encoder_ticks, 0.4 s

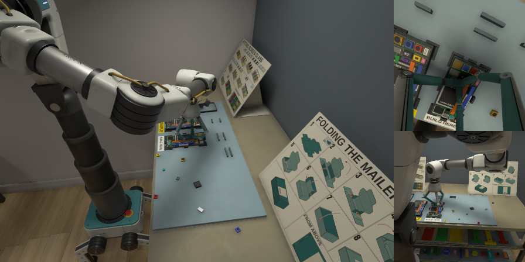R joints 62 26 -89 85 -115 76 -22, 472 -27 -2, 1 0 -100, -10 -99 -1, 0, tips 0 -2 164, 3 4 165, -6 4 165. Torso joints 521. Base. Camera 432 -774 633, 6 79 -61, 99 -11 -4
2757,2349,1030,3018,743,2915,1792,0,0,-2,164,3,4,165,-6,4,165,521,0,0,2048

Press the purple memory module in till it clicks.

2771,2366,1029,3045,756,2931,1775,16,0,12,156,-14,-8,155,13,-8,154,521,0,0,2048
